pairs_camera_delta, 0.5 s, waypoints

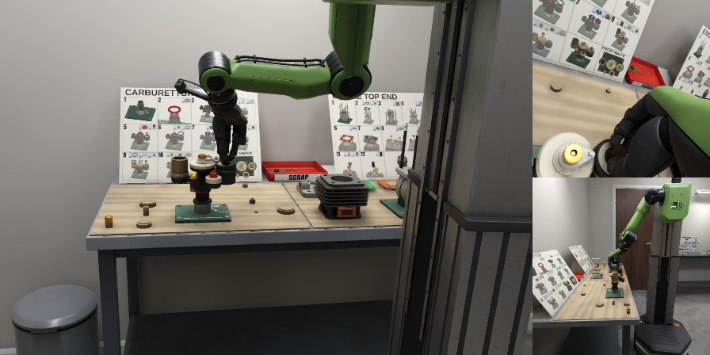R -96 -53 1152, -6 97 24, 34 -20 92, 12, tips 15 33 124, 24 59 125, 6 60 125, -10 40 66. Base. Camera 414, 4 -96 -27

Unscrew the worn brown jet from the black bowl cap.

position x=+0 y=-1 z=+1 rotation rx=+1.1 ry=-30.7 rz=-8.9 grip=-12 thumb thumb_x=+1 thumb_y=+13 thumb_z=-4 index index_x=-2 index_y=-5 index_z=-1 middle middle_x=+0 middle_y=-4 middle_z=-2 ring ring_x=+0 ring_y=+1 ring_z=-5 | base forward=+0 left=+0 turn_left=+0.0
